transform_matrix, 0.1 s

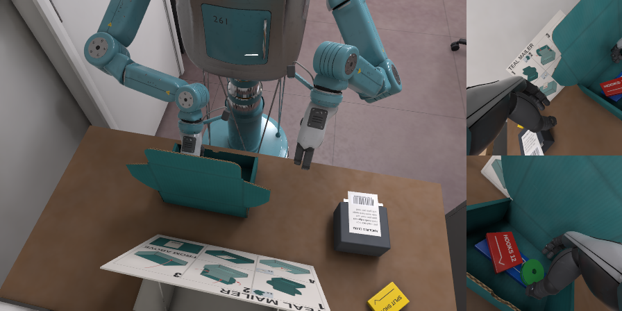R 521 -35 63, 0 0 -100, 100 0 0, 72, tips 15 3 124, 21 90 125, 4 90 125. L 505 239 223, 0 0 -100, -100 8 0, 26, tips 15 -26 125, 21 -67 125, 4 -67 125. Base. Camera 934 186 878, -51 -14 -85, -22 98 -3
right matrix: 0.000 1.000 -0.005 0.521 1.000 0.000 -0.001 -0.035 -0.001 -0.005 -1.000 0.063; gripper: 0.072; thumb: 0.015 0.003 0.124; index: 0.021 0.090 0.125; middle: 0.004 0.090 0.125
left matrix: -0.081 -0.997 0.001 0.505 -0.997 0.081 -0.003 0.239 0.003 -0.001 -1.000 0.223; gripper: 0.026; thumb: 0.015 -0.026 0.125; index: 0.021 -0.067 0.125; middle: 0.004 -0.067 0.125
base: 0.000 0.000 0.000

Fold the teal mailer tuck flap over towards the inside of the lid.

right matrix: 0.012 1.000 0.011 0.516 0.998 -0.013 0.054 -0.039 0.054 0.010 -0.999 0.098; gripper: 0.063; thumb: 0.015 0.008 0.124; index: 0.021 0.085 0.125; middle: 0.004 0.085 0.125
left matrix: -0.077 -0.997 0.027 0.516 -0.997 0.077 -0.001 0.207 -0.001 -0.027 -1.000 0.241; gripper: 0.025; thumb: 0.015 -0.027 0.125; middle: 0.004 -0.067 0.126
